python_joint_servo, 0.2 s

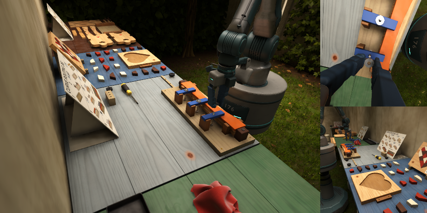R joints 0 11 137 0 33 -68, 376 -2 142, -2 0 -100, -92 39 2, 23. Torso joints 173. Base. Camera 1054 260 597, -62 -53 -58, -66 75 3
arm.servo_j([0.008, 0.200, 2.390, 0.006, 0.571, -1.180])
arm.gripper.move(0.023)
torso.move(0.173)
base.move(0.000, 0.000, 0.000)

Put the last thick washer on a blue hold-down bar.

arm.servo_j([0.014, 0.252, 2.398, 0.017, 0.519, -1.188])
arm.gripper.move(0.018)
